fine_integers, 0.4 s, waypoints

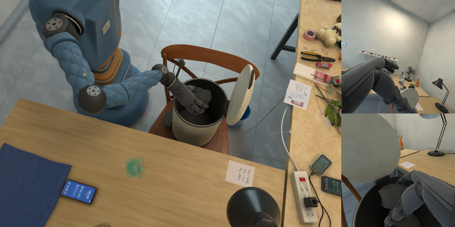R 666 -244 816, 53 41 -74, 62 -79 0, 91, tips 16 -9 123, 28 96 125, 6 100 124, -17 96 121. L 455 82 1272, 36 -83 -43, -90 -18 -40, 96, tips 17 13 122, 29 -106 124, 6 -107 125, -18 -107 121. Camera 667 -761 1756, -10 40 -91, 96 27 2
66627,-24359,81624,-25838,-8939,-9906,9064,1642,-939,12296,2806,9582,12479,560,9968,12446,-1703,9638,12072,45492,8241,127178,16382,-17370,14131,9600,1684,1262,12196,2906,-10594,12350,560,-10686,12460,-1799,-10704,12098

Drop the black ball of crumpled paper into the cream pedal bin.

66653,-24354,81679,-25839,-8941,-9905,9600,1631,-2722,11448,3062,11718,11649,560,11900,11734,-1898,11679,11516,45469,8213,127189,16380,-17370,14146,9600,1683,1261,12196,2905,-10594,12350,560,-10686,12460,-1799,-10704,12098
